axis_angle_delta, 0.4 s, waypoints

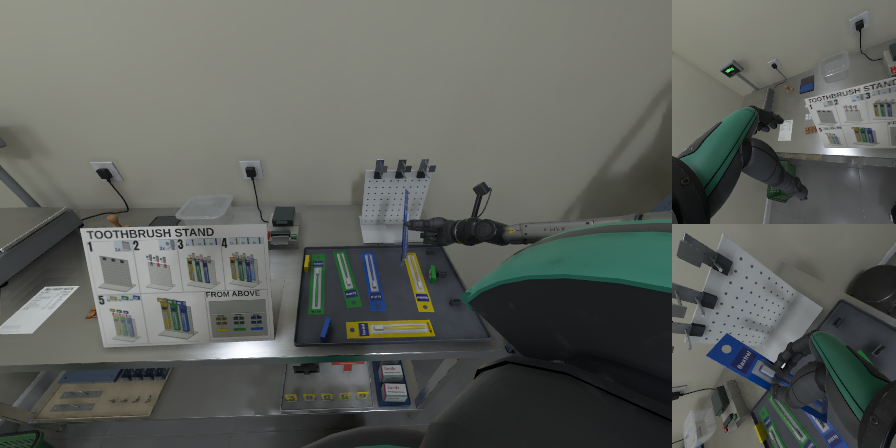R 408 -511 170, 80 54 -26, 29 -73 -62, 21, tips 15 23 124, 24 59 126, 6 59 125, -10 43 56, -22 42 51. L 458 291 485, 0 1 -100, -100 0 0, 96, tips 15 12 123, 21 -106 124, 4 -106 125, -13 -107 122, -28 -104 102. Base. Head -31 39. Camera 74 -45 602, 66 -41 -63, -52 -85 0

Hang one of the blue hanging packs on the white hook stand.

right position: 1.0 -3.6 2.2; rotation: -0.39 -0.59 -0.71 28.0; gripper: 0.7; thumb: 0.2 1.7 -0.4; index: -0.2 -0.8 -0.3; middle: 0.0 -0.6 -0.3; ring: 0.0 0.0 0.0; little: 0.0 0.0 0.0
left position: 0.1 0.0 0.0
base: 0.0 0.0 0.0
